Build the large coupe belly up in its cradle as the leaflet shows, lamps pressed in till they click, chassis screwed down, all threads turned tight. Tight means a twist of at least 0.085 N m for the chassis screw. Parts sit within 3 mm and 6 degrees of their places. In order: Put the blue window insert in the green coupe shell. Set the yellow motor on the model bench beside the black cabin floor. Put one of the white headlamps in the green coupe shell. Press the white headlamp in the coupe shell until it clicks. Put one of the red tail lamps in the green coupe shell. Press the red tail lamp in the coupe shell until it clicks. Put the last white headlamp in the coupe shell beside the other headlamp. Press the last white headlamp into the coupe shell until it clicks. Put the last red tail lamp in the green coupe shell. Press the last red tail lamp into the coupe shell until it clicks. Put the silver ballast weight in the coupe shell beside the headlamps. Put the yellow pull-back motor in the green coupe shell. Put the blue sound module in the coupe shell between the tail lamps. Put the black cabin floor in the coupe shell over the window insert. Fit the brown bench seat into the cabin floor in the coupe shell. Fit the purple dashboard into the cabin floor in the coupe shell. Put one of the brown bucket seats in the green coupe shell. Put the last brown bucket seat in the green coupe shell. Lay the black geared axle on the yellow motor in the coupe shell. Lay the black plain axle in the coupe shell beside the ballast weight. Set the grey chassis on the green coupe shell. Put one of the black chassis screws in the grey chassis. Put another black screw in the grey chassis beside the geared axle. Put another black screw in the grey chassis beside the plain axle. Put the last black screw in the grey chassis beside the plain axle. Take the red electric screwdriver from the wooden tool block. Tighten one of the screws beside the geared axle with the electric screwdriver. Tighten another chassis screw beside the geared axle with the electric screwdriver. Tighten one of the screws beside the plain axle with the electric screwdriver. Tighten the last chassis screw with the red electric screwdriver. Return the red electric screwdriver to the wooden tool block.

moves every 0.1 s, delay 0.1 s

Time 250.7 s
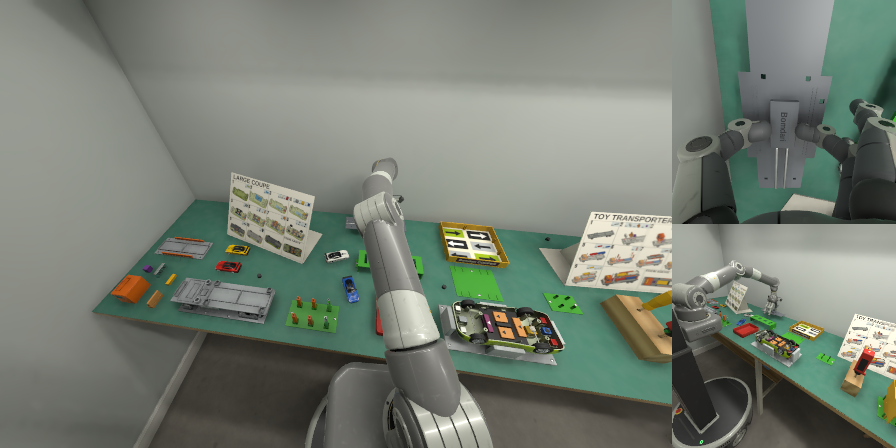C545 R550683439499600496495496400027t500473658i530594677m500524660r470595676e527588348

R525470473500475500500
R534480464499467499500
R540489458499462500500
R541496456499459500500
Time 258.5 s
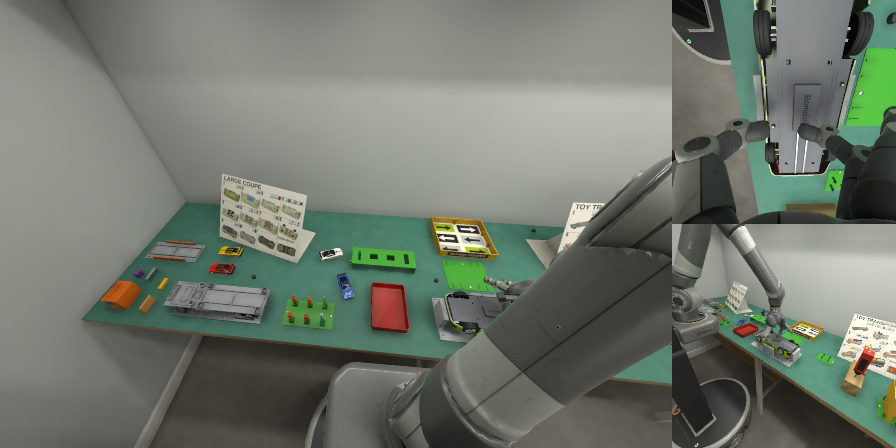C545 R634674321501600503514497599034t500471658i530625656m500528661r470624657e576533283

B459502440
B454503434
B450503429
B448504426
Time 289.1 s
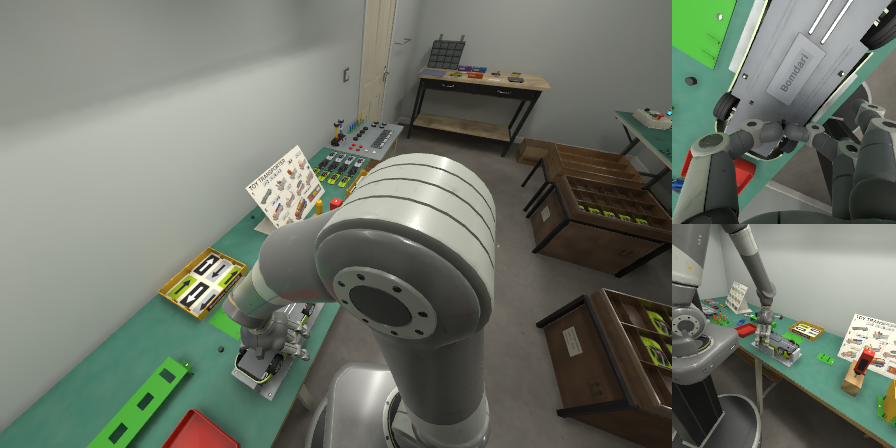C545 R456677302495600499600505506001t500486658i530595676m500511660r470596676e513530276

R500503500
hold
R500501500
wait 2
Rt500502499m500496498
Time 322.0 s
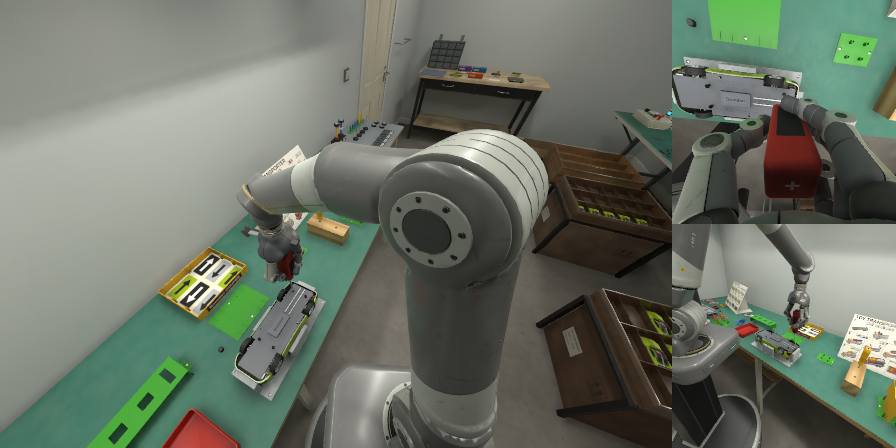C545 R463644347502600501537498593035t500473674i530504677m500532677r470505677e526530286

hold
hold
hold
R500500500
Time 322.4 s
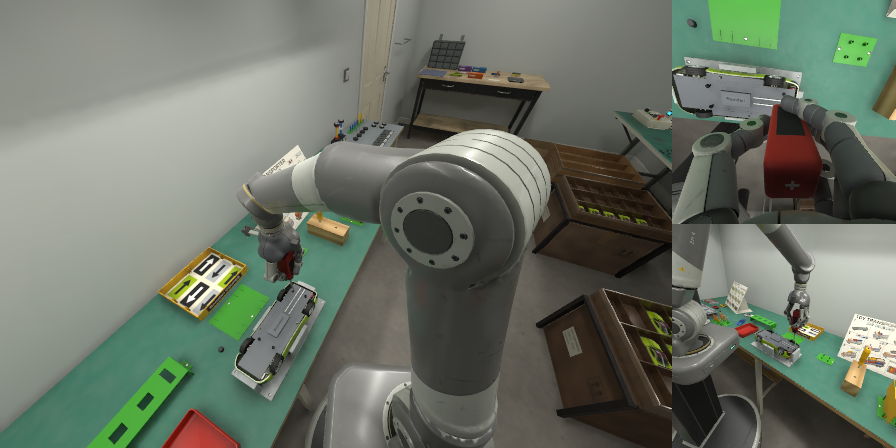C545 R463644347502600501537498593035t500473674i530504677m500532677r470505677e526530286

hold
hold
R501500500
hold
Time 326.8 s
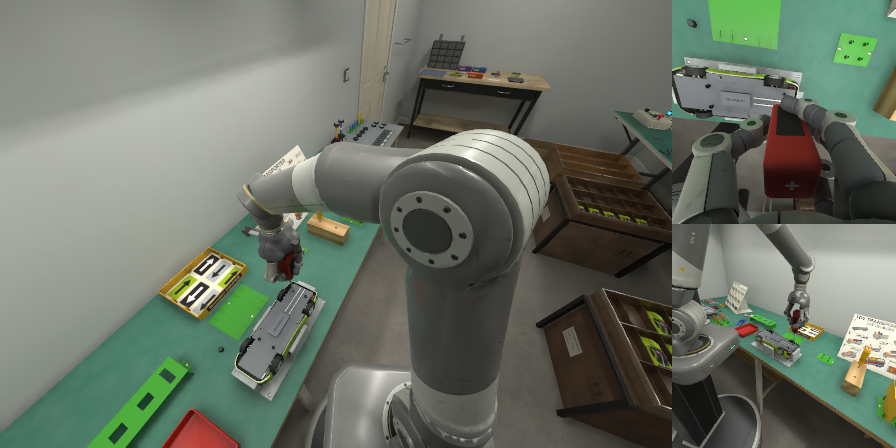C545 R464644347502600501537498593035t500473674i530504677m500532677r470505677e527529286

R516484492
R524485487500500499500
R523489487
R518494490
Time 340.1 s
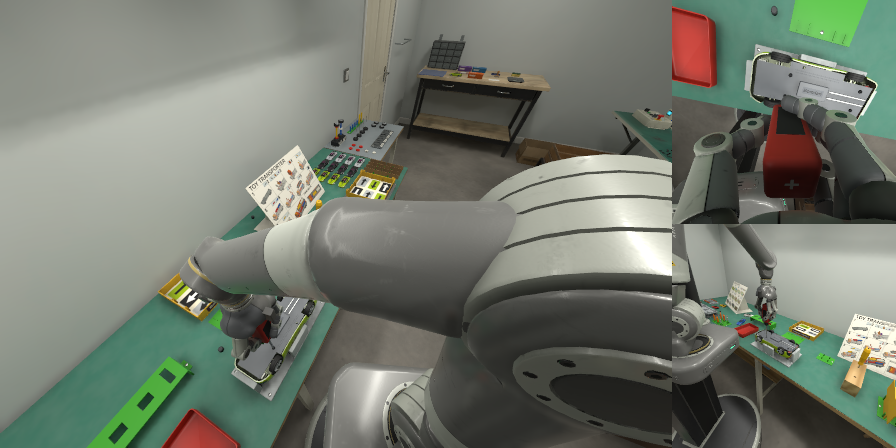C545 R455644302500600500528500596035t500474675i530505677m500533677r470505677e532525265

R501506499
hold
hold
R500506500
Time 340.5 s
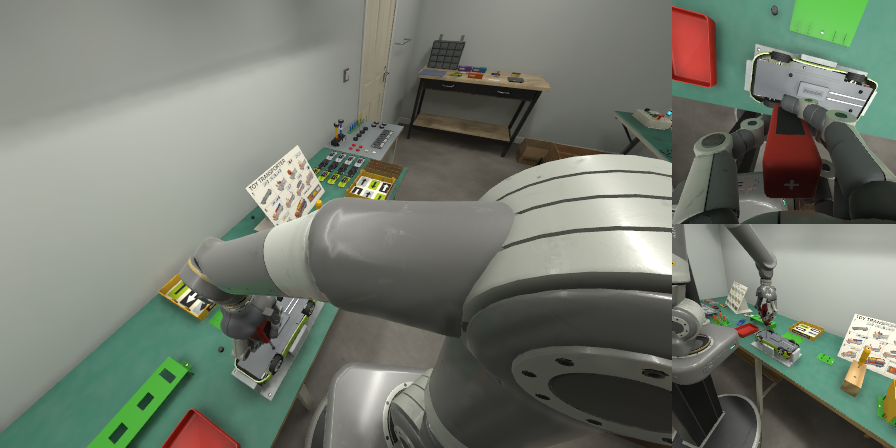C545 R455645302500600500528500596035t500474675i530505677m500533677r470505677e532525266

hold
hold
hold
hold
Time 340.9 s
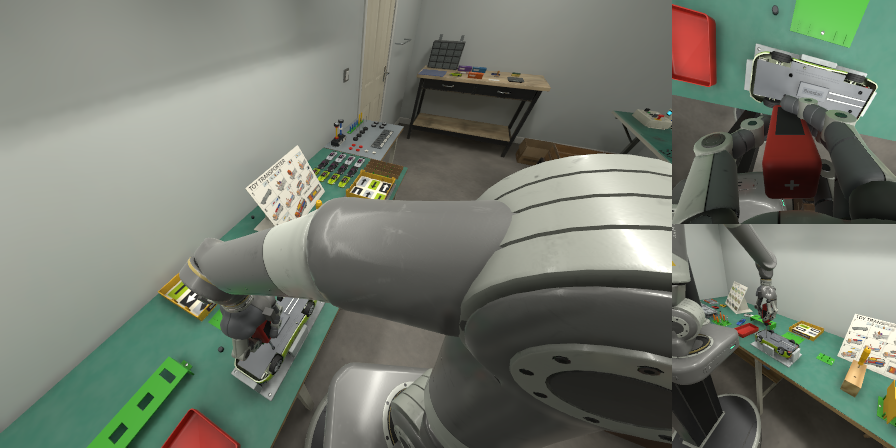C545 R455645302500600501526500596035t500474675i530504677m500533677r470506678e531525266

hold
R501507500
hold
R501506500t500521491i500491495m500481497r500489494
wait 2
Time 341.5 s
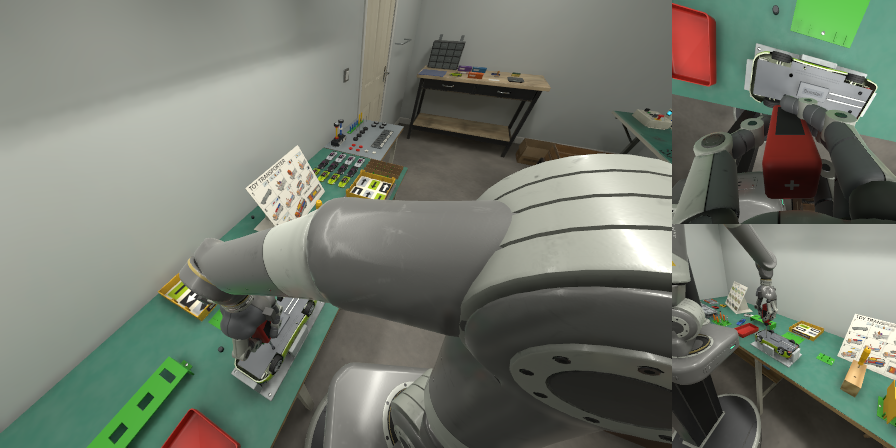C545 R455645302500600501526499597035t500474674i530503676m500533677r470503676e531525266

Rm500480496r500495497
hold
R501505500499500500500
R501505500499498500500
R501504500500496500500r500496499
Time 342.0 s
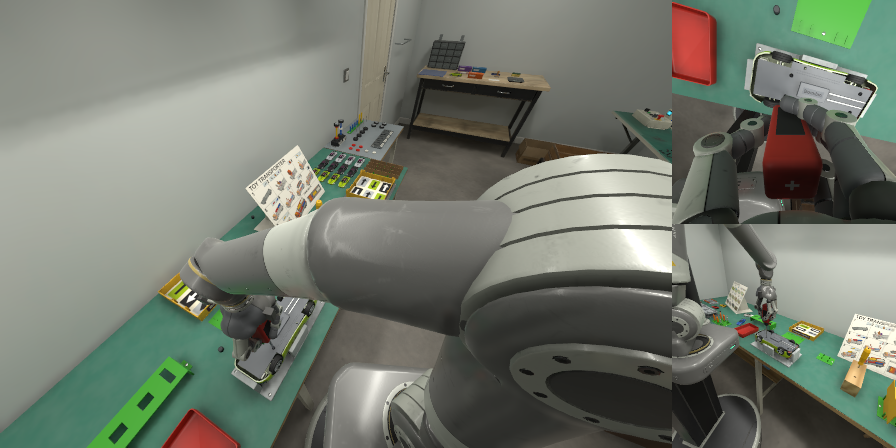C545 R455645302500600500524500597035t500474674i530504676m500533677r470502675e532525266

R501503499500496500500
R501501499499497500500
R501499500
R500498500
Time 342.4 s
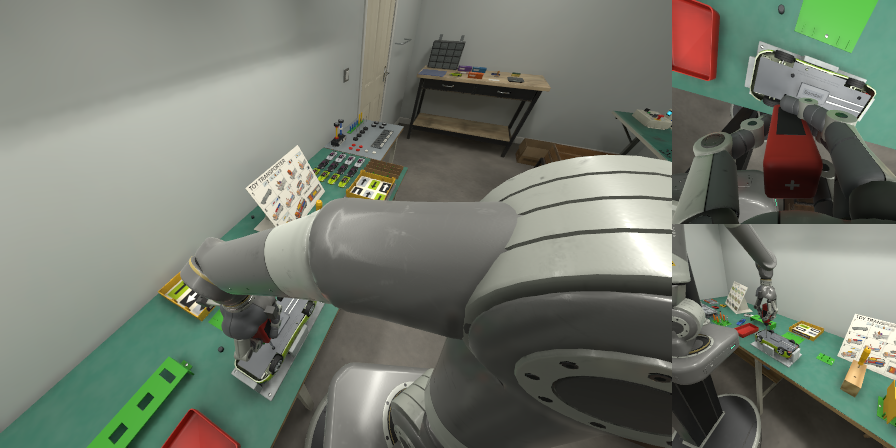C545 R455645302500600500519500598036t500474674i530504676m500533678r470502676e532525265

hold
hold
Ri500492497m500479495r500497499
hold
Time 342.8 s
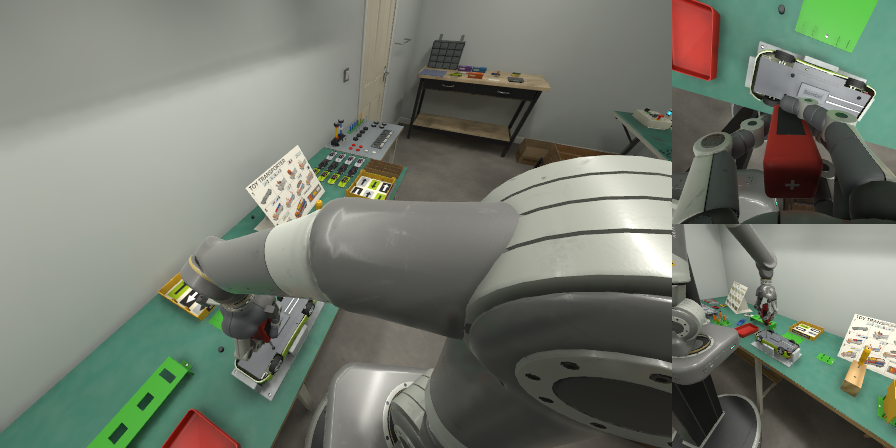C545 R455644301500600500519500598036t500474674i530504676m500533678r470502676e532525265

R499495500
R496490502
R487486506
R477484511
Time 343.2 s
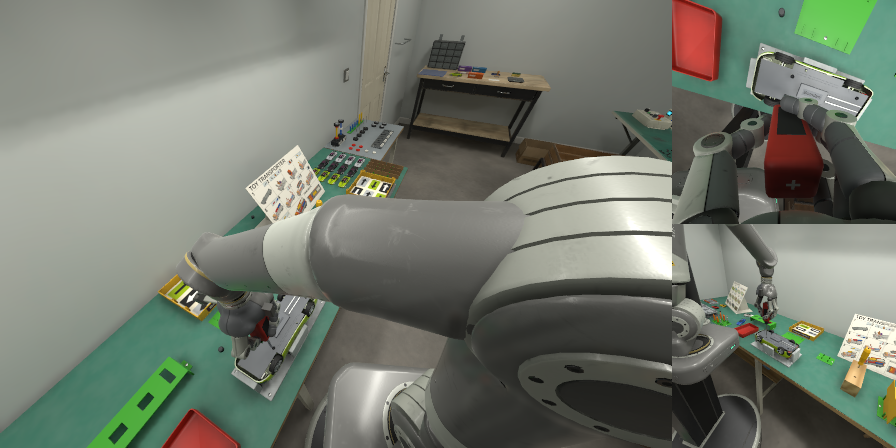C545 R452641303500600500520500598036t500474674i530504676m500533678r470502676e531525266

R475488512499500501500
R480494509
R490498505
R496499502
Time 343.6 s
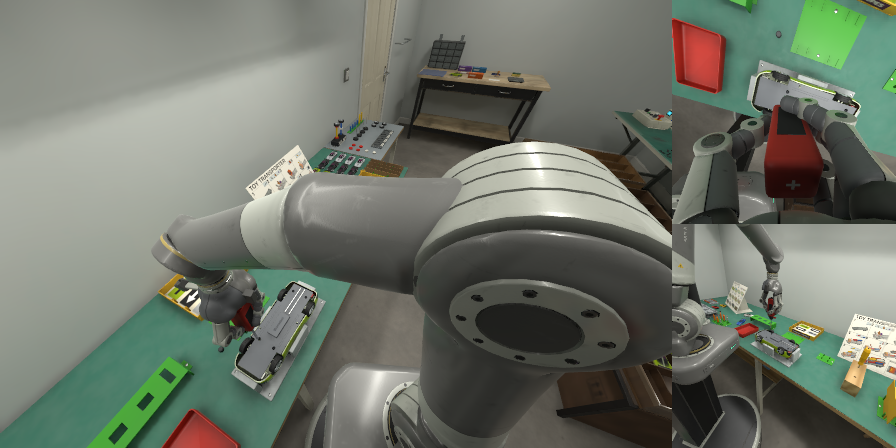C545 R444638306499600499520502598036t500474674i530504676m500533678r470502676e527526273

hold
Rr500498499
hold
hold
hold
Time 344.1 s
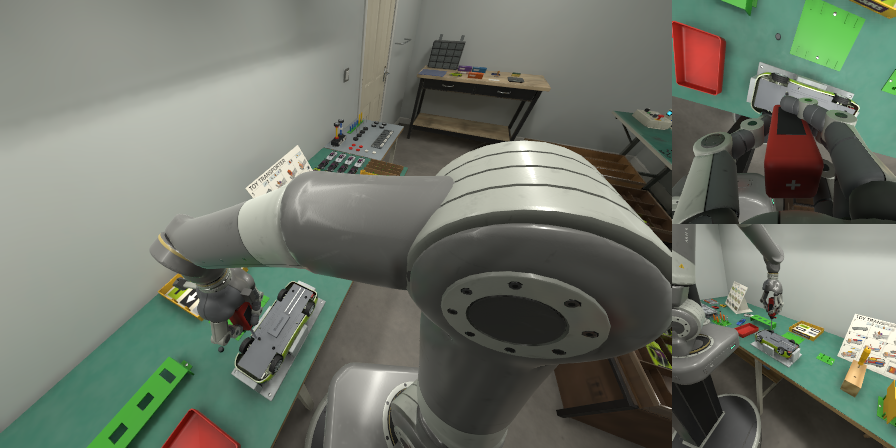C545 R444638307499600499520501598036t500474674i530504676m500533678r470502676e527526273

R500503500502500500500
R500507500503500499500
R500508499
R500506500501500500500
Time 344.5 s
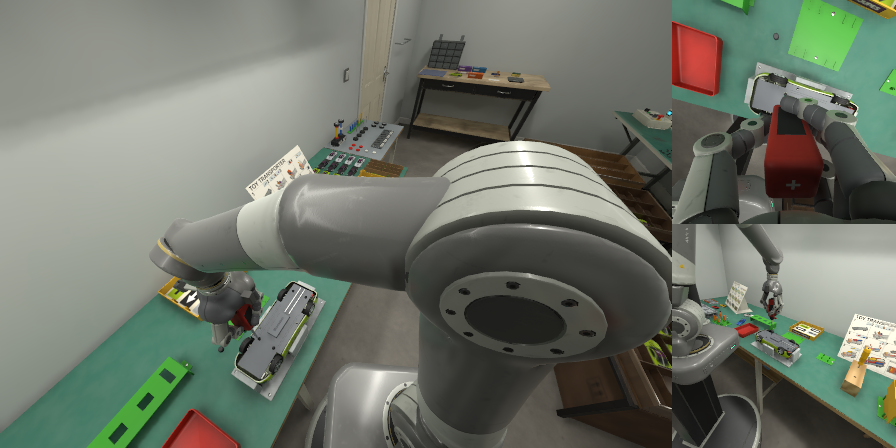C545 R444640307500600501520499598036t500474674i530504676m500533678r470502676e526527274

hold
R501500499
Rm500478494r500499499
R500499500
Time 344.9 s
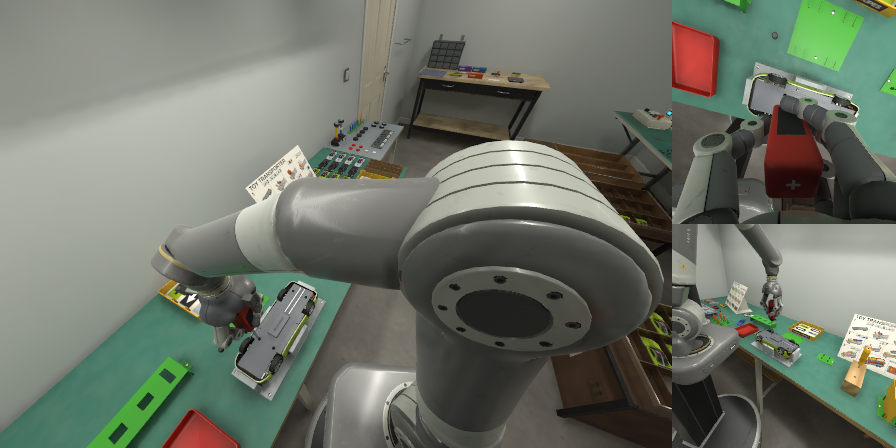C545 R444642307499600502520498598036t500474674i530504676m500533678r470502676e526527274

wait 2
R500500500
R500503500t500521491i500493497r500500501
R500505500
R500506500
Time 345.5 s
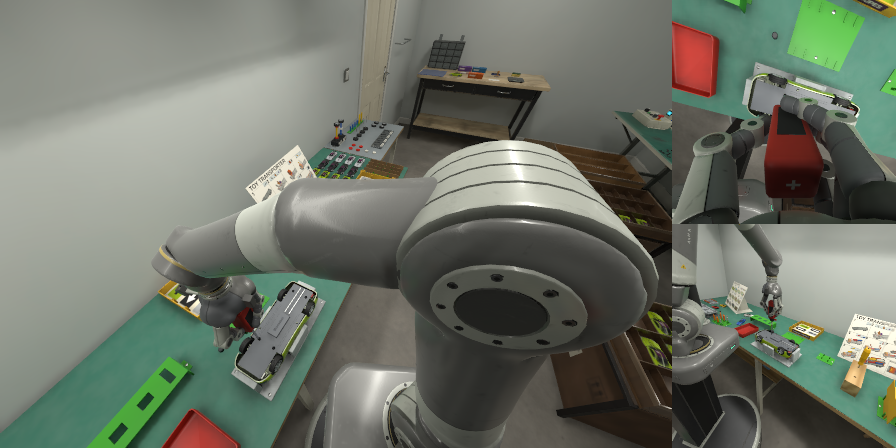C545 R443643307499600502520498598035t500475674i530504676m500533678r470503676e525527274

R501506500
R501506500
hold
hold
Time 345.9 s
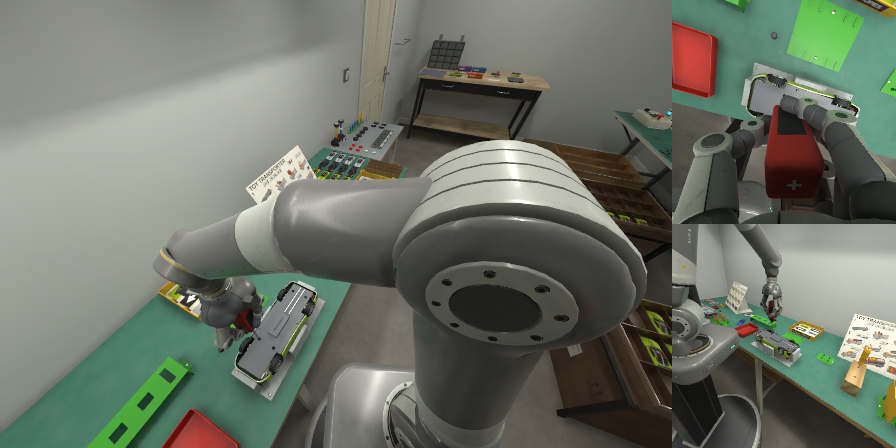C545 R443643307499600503519498598035t500475674i530504676m500533677r470503676e525527275

R501507500
hold
hold
R500506499
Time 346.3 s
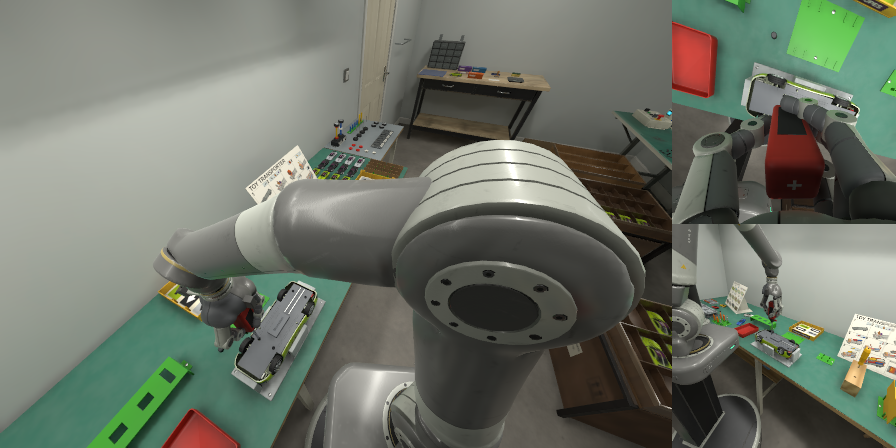C545 R443643307499600503519498598035t500475674i530504676m500533677r470503676e525527275

hold
hold
hold
hold
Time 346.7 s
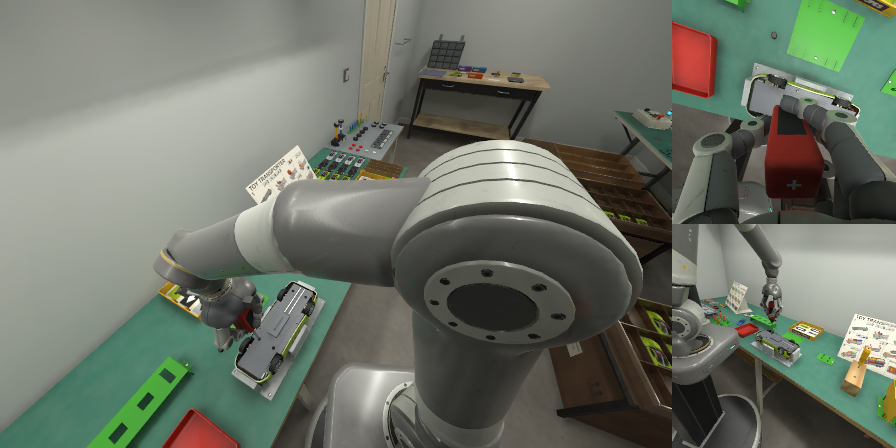C545 R443643307499600503520498598035t500475674i530504676m500533677r470503676e525527275

R501505500
R501505500
R501506500
hold
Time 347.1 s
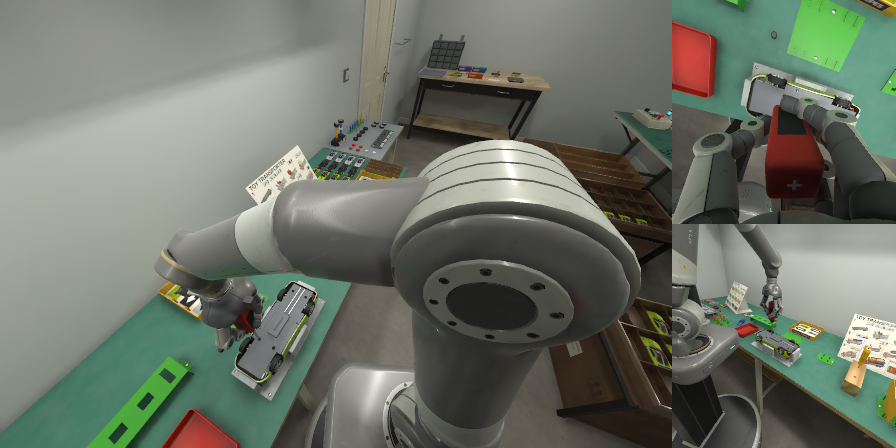C545 R443644307499600503519498598035t500475674i530504676m500533677r470503676e525527275

hold
Rt500521492m500477493
R500506499
hold
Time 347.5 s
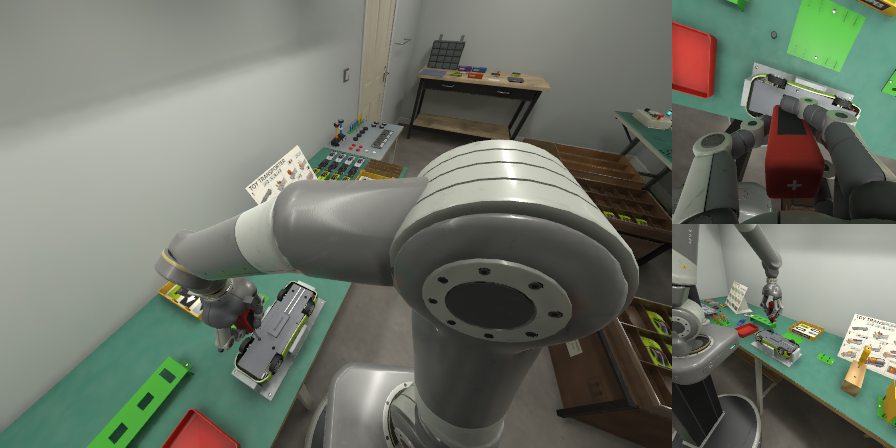C545 R443644307499600502520498598035t500475674i530504676m500533677r470503676e525527275

R500506500
hold
R501506500
hold
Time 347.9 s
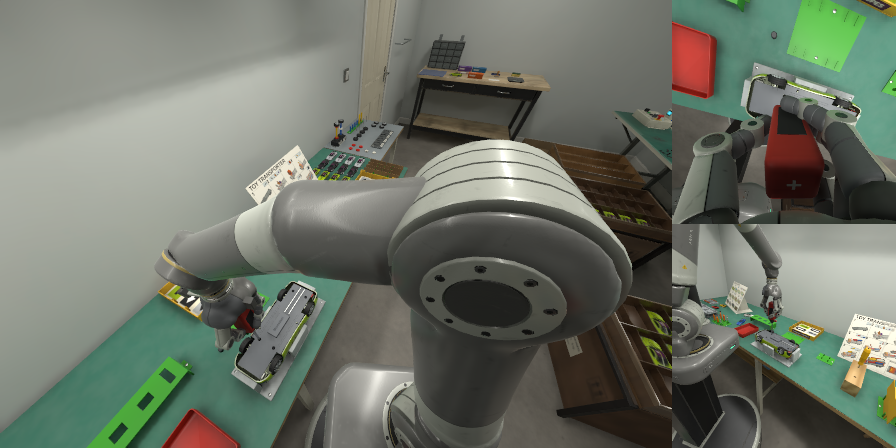C545 R443644307499600502520498598035t500475674i530504676m500533677r470503676e524527275

R501506500
hold
R500507500
hold
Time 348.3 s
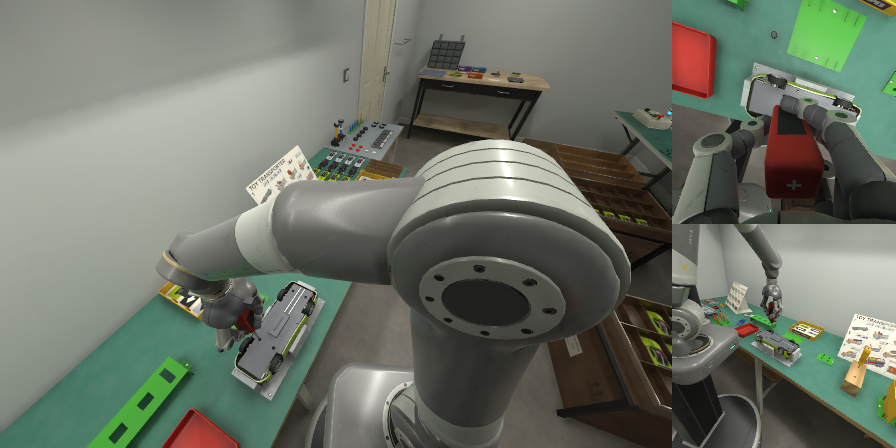C545 R443645307499600502520498598035t500475674i530504676m500533677r470503676e524527275

hold
hold
R501506500
hold
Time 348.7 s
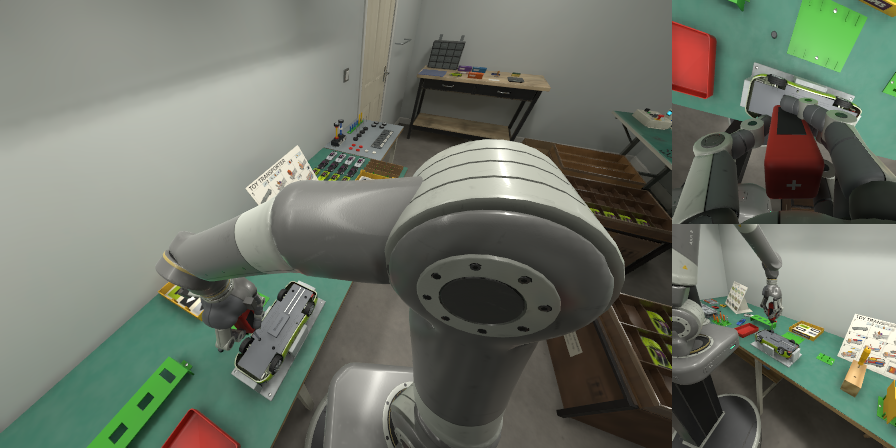C545 R443645307499600502519498598035t500475674i530504676m500533677r470503676e524527276

hold
hold
Ri500494498r500500501
hold
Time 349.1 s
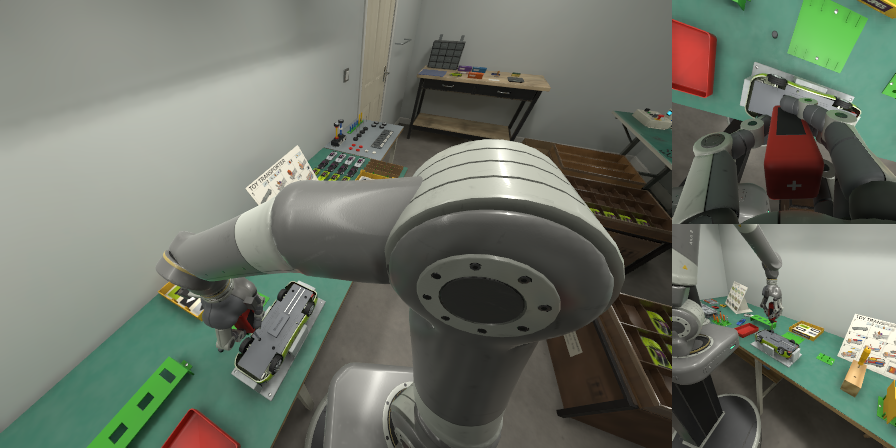C545 R443645307499600502518498598035t500475674i530503676m500533677r470503677e524527276

hold
hold
R501506500500500500500
R501505500500497500500
R501504500500496500500
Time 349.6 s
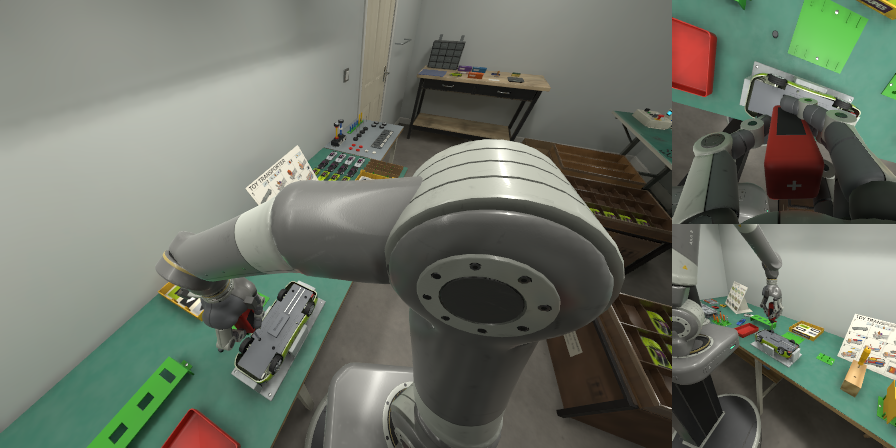C545 R443645307500600503515497599035t500475674i530504676m500533677r470503677e524527276

R501503500500496500500
R501501500
R501498500
hold
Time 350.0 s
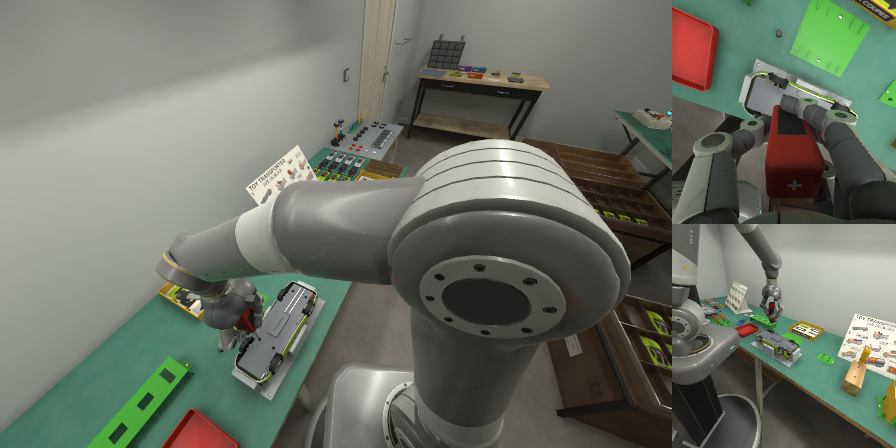C545 R444645307500600502510498599035t500475674i530504676m500533677r470503677e525527275

hold
hold
R502494504
R505489511500501500500
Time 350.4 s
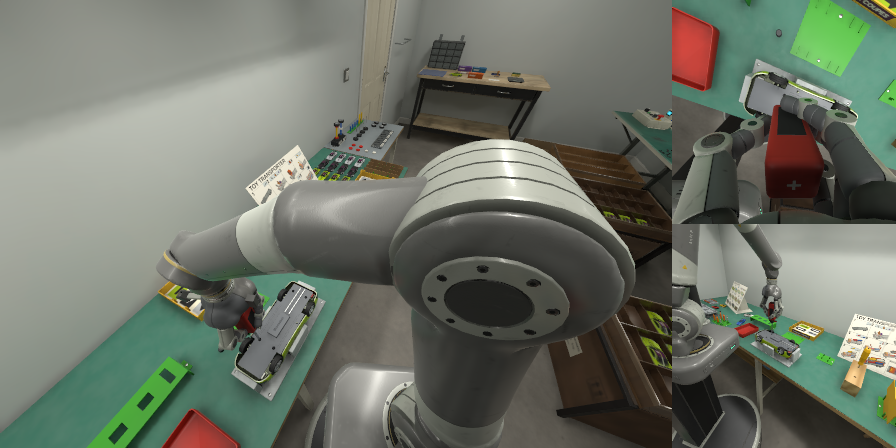C545 R444644308500600502511498599035t500475674i530504676m500533677r470503677e525527275

R512487526500503500500
R519488540500504500500
R525492552500504500500
R528497558500505500500
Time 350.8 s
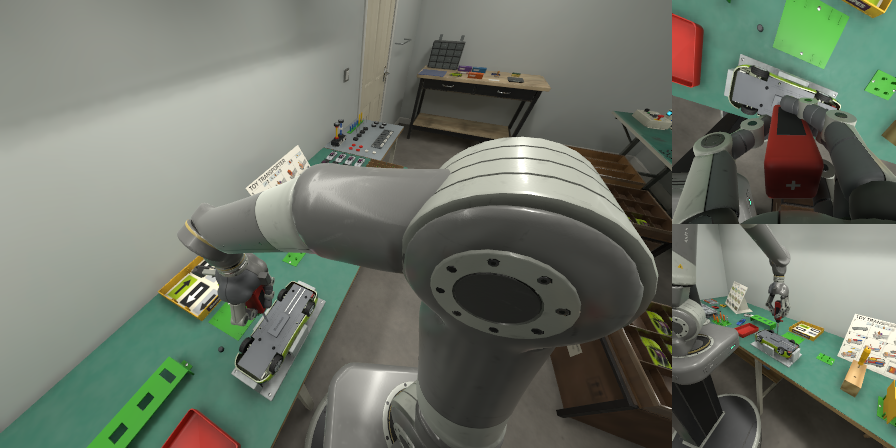C545 R452639324500600502516498599035t500475674i530504676m500533677r470503677e528527276

R528499560500505500500
R528499560501505500500
R529499559501506500500
R529499559500506500500
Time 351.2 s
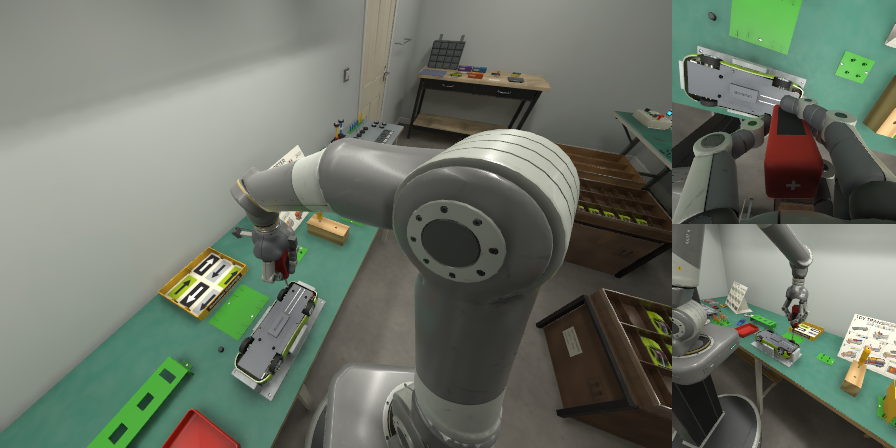C545 R464639351499600502524498597035t500475674i530504676m500533677r470503677e528529286

R528500560501505500500
R528500560501505500500
R529499559501505500500
R529499559501506499500i500495498m500476493r500500499
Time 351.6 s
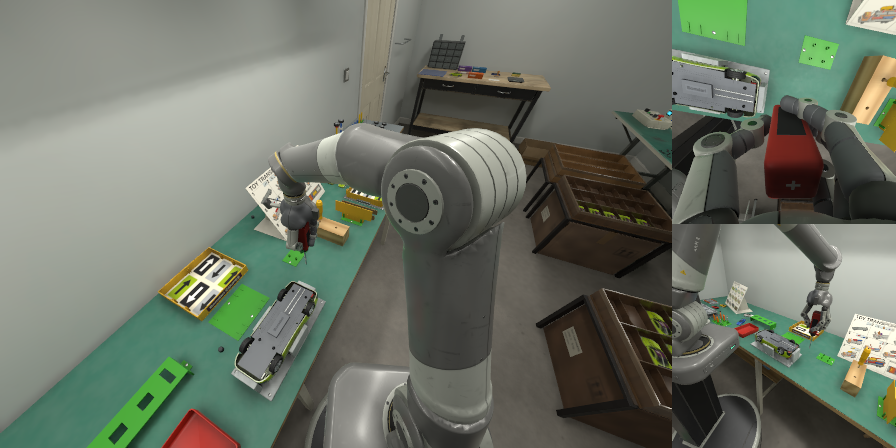C545 R477639378499600502532499595035t500475674i530504676m500533677r470503677e529534300

R528499560501506499500
R528499560501505500500
R528499559501505500500
R528500558501505500500
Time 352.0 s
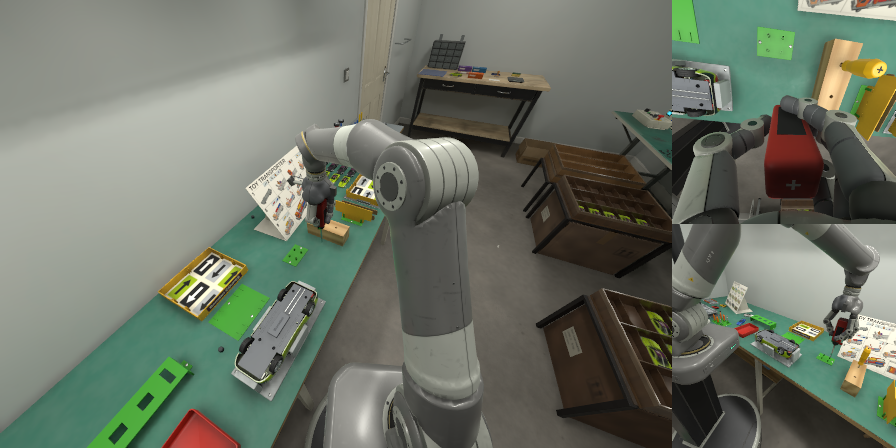C545 R489639404500600502540498592035t500475674i530504676m500533677r470503677e529545316

R527504556501505500500
R524508551501505500500
R517509537501503500500
R509508521501502500500
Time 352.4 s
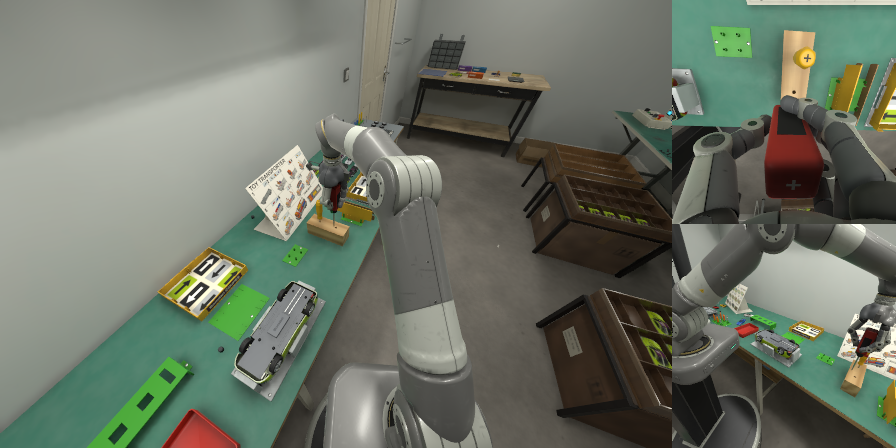C545 R500643426500600501545499589035t500475674i530504676m500533677r470503677e529559331

R504504509
hold
hold
hold
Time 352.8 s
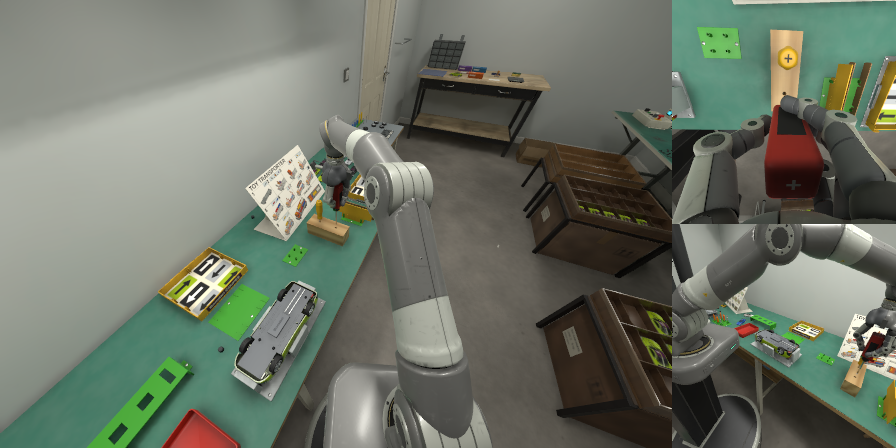C545 R501644428501600502546498589035t500475674i530504676m500533677r470503677e529562333

R500498500501500500500
hold
hold
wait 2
R500504499
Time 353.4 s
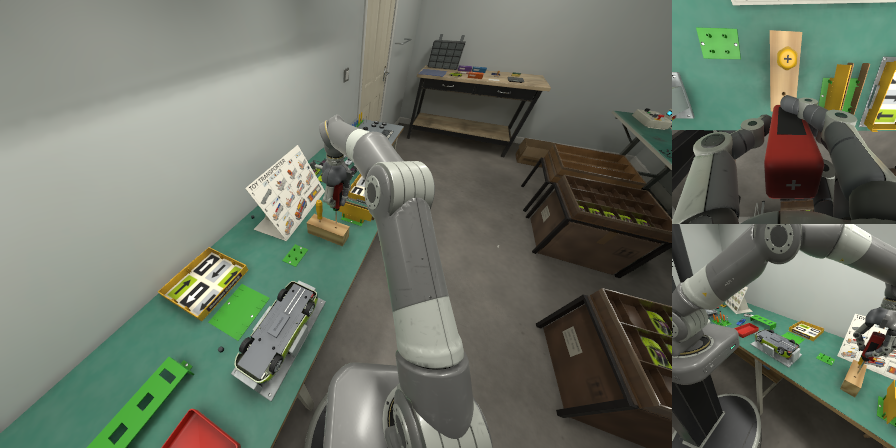C545 R501644429501600503546497589035t500475674i530504676m500533677r470503677e529561333

R500509498500500501500
R500512498m500475492r500501501
R500511499
R500509499
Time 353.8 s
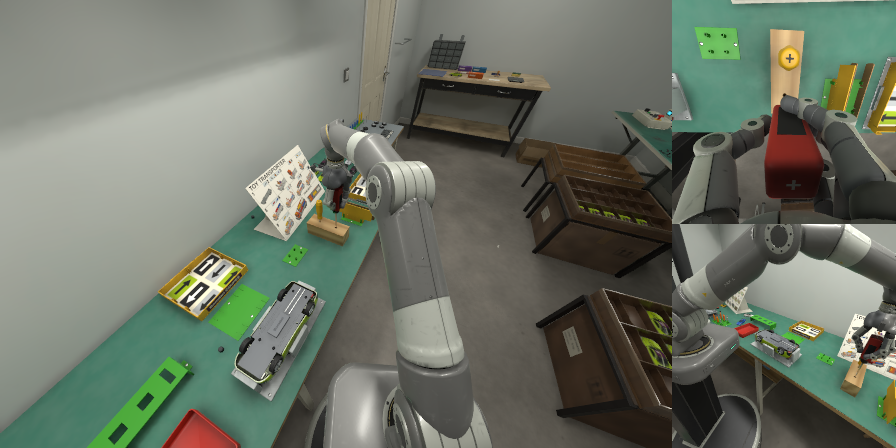C545 R501648428500600502547498589035t500475674i530504676m500533677r470503677e530562333

R500506500
R500502500
hold
hold
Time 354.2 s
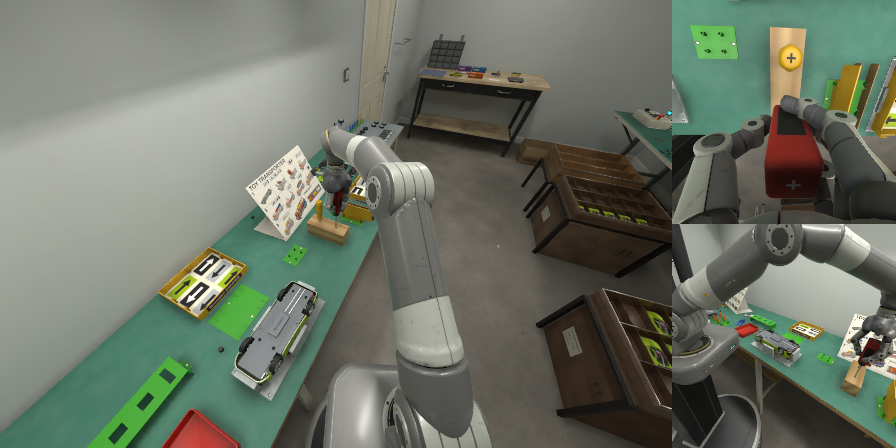C545 R501651428500600502546498589035t500475674i530504676m500533677r470503677e530562334

hold
hold
R500508500
R500517500e504506505
R500525500e504508507
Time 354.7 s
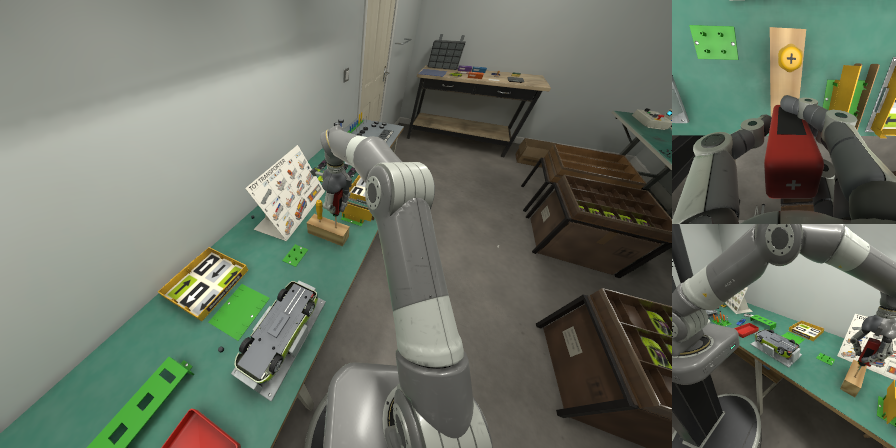C545 R501653428500600502546498589035t500475674i530504676m500533677r470503677e530563335

R501527500
R500520499
R500511499500500500500t500516495i500497499m500481495
R501504500t500505499i500499500m500493499
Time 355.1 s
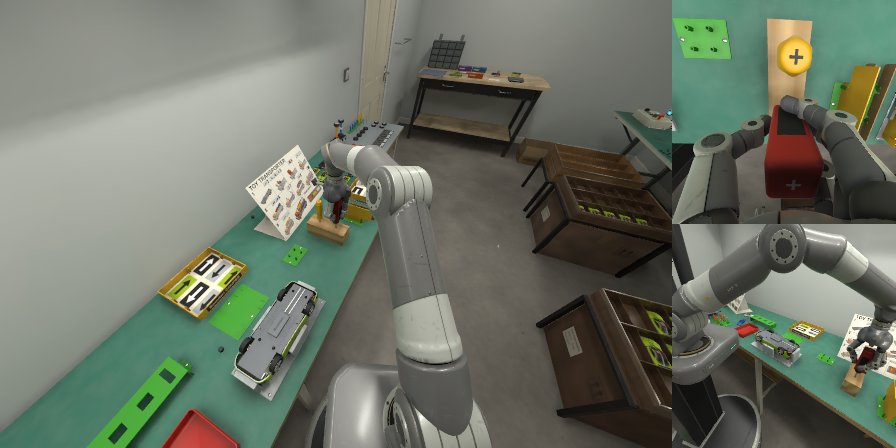C545 R501664428500600502546498589035t500475674i530504676m500533677r470503677e531566337

Rt500499500i500501500m500501500r500501500
Rt500498500i500502500m500502500r500503500
Rt500497500i500503500m500503500r500504500
Rt500496500i500504500m500503500r500505500
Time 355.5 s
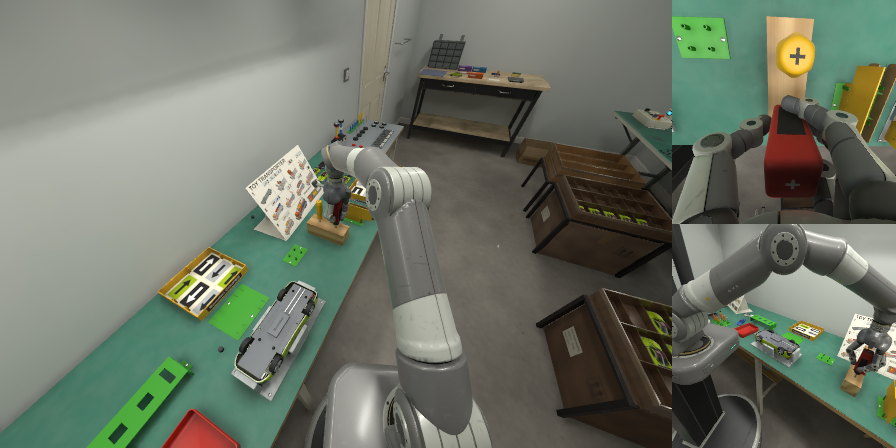C545 R501664428500600502546498589040t500473675i530505677m500536677r470504677e531566337

Rt500487501i500516500m500512500r500516500
Rt500484501i500538500m500518500r500537500
R500498500t500488500i500539499m500516500r500539499
Rt500496500i500533498m500507500r500533499
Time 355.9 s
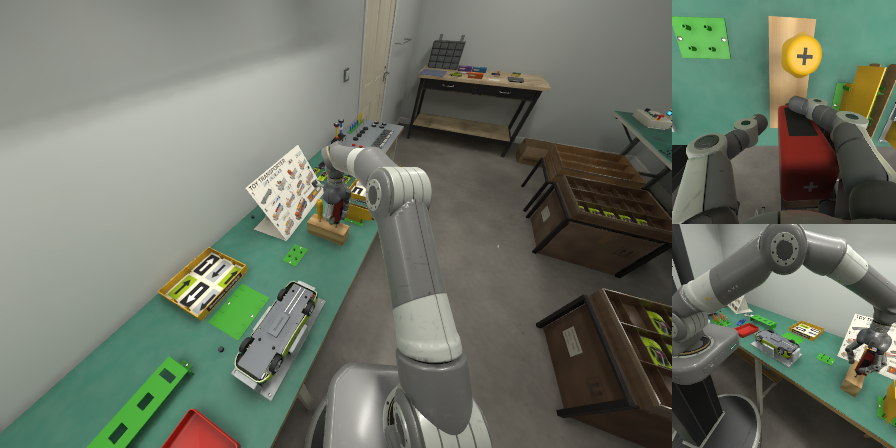C545 R501664428500600502546499589067t500460676i530528677m500551678r470525677e531566337

Ri500520498m500502500r500524498
Ri500499501m500496500r500503501
Ri500490502m500494500r500492502
Ri500488502m500492500r500488502
